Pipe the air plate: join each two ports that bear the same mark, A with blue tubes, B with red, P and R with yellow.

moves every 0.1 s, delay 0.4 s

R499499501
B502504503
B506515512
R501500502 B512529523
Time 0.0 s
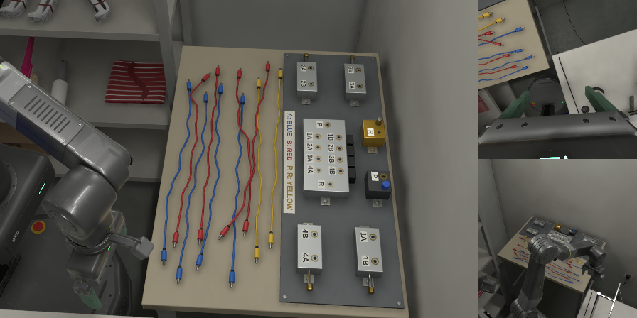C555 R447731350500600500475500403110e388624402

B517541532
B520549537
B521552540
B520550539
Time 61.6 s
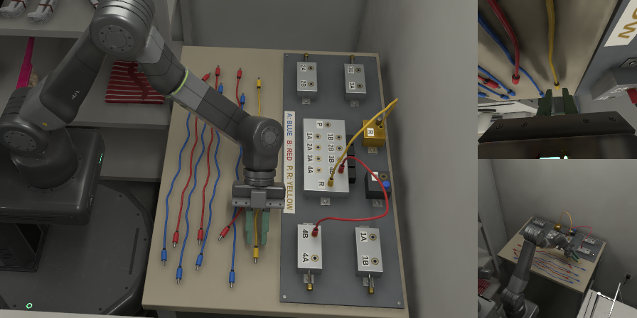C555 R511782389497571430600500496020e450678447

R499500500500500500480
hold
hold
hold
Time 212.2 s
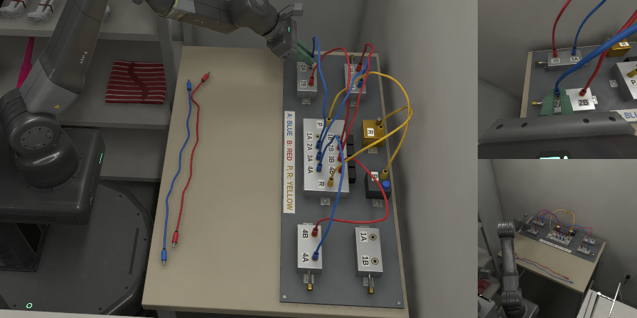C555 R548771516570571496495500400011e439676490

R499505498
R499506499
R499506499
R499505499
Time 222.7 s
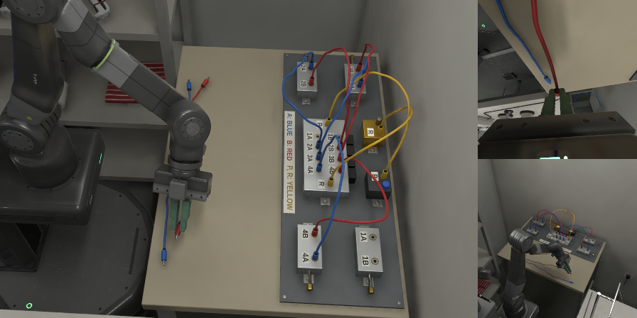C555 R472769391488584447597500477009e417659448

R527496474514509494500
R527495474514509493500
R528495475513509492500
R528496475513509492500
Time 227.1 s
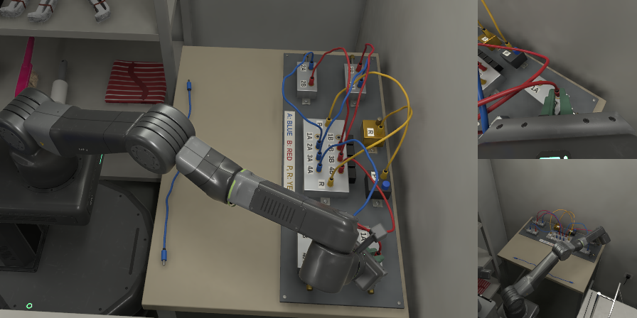C555 R573772378557570543560500420009e465713409

hold
R499508501499500502500
R498514501498500503500
R498516500498500503500
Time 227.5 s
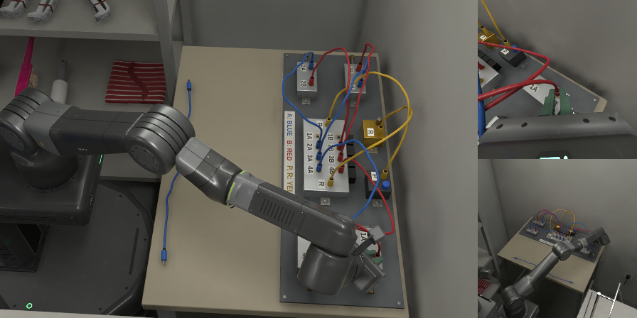C555 R573774378558570543560499420009e465713409

R498517500498500503500
R498519500498500504500
R498521500
hold
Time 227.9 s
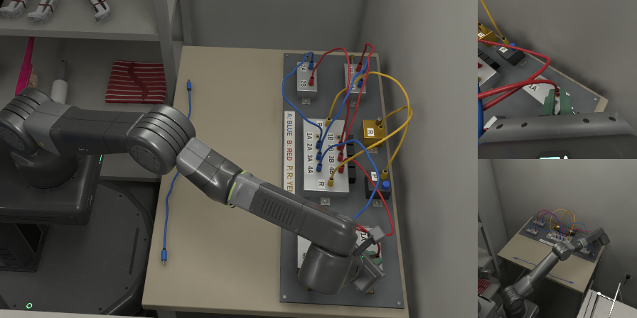C555 R573775378557571542560499420009e466714409

hold
R498510501499500503500
R499500501501499501500
R499498501
R499497501
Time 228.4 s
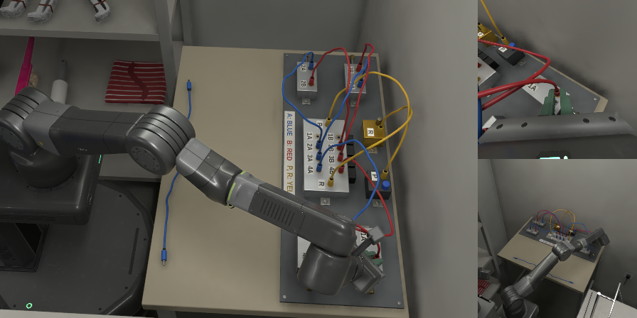C555 R573775378558570542560498420010e466715409

hold
hold
R498499501
R498501501500501499511
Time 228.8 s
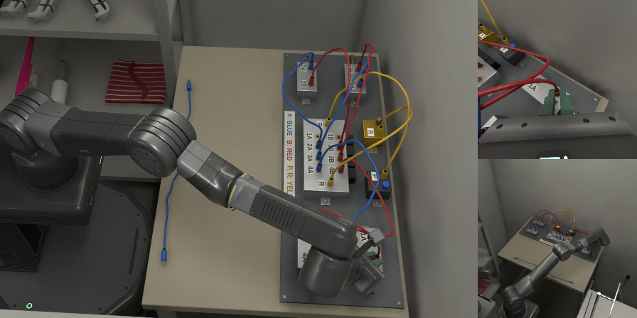C555 R573775378557570543561500421010e466715408

hold
hold
hold
R499498501
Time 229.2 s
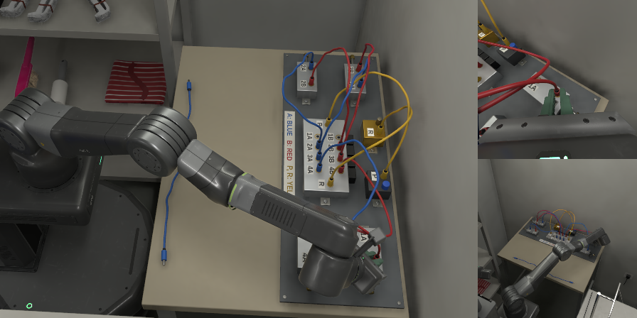C555 R573775378557570543561499420010e466714409

R496492498500499501500
R491485494
R482477488498501503500
R474471482496502505500
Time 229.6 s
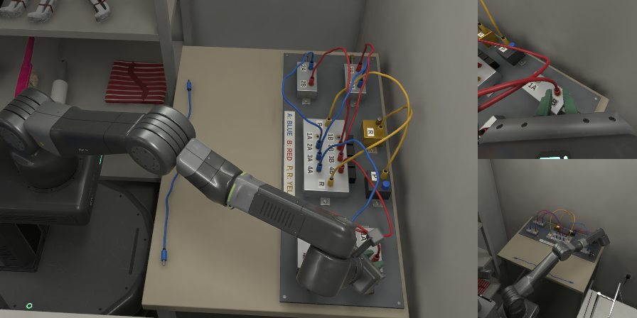C555 R573776378558570542560499420021e466714409

R465477475495503506500
R458488470495503506500
R456493469496503507500
R456493468495503508500
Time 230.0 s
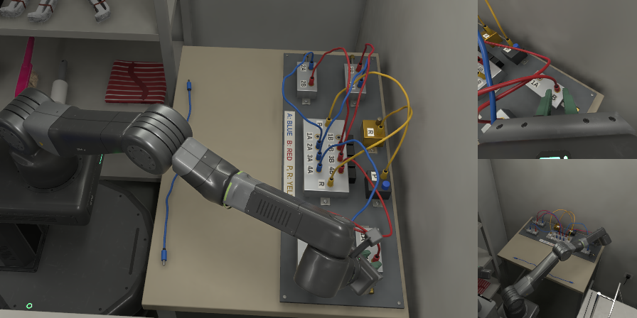C555 R569770375556572542560500420021e463710408

R455494468495504508500
R454495472495505509500
R455496485494508510500
R458498500493511512500
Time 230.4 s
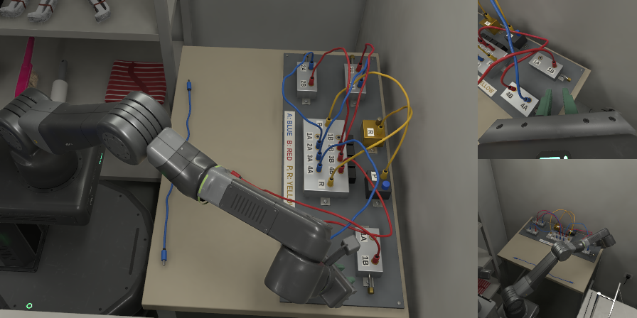C555 R552763362550579534556500417021e455700405

R468500517493512513500
R480503528494512513500
R489503534495513513500
R492503535496513513500
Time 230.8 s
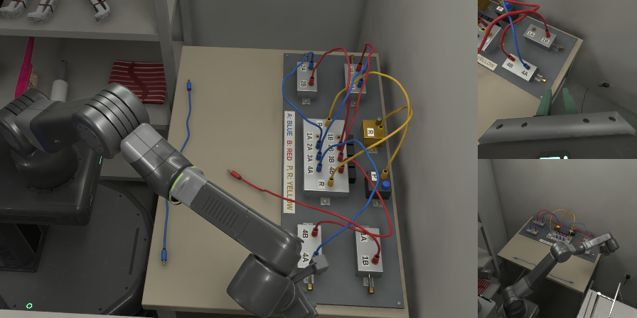C555 R532762350542588523549500413021e446691405

R493503534497513513500
R493503534497513513500
R492504534498512513500
R492503534499512513500
